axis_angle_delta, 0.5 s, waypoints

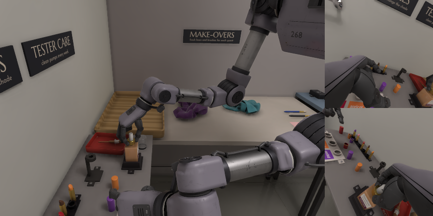R 539 -294 112, 0 1 -100, 100 3 0, 21, tips 14 28 124, 22 64 125, 5 64 125, -11 40 61, -27 37 55. L 617 -21 145, -12 -81 -57, -99 15 0, 46, tips 15 -4 124, 24 -88 126, 5 -43 74, -11 -40 66, -27 -38 59. Base. Camera 708 368 574, -37 -82 -43, -91 40 2

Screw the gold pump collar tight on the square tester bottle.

right position: 0.2 0.0 -0.1; rotation: -0.01 0.00 -1.00 49.9; gripper: 0.6; thumb: 0.6 3.9 -1.8; index: -0.2 -2.1 -0.9; middle: 0.0 -1.9 -0.9; ring: 0.0 0.1 -0.4; little: 0.0 0.1 -0.2
left position: 0.0 0.0 0.0; gripper: 4.7; thumb: 0.0 0.0 0.0; index: 0.0 0.0 0.0; middle: 0.0 0.0 -0.1; ring: 0.0 0.0 0.0; little: 0.0 0.0 0.0
base: 0.0 0.0 0.0
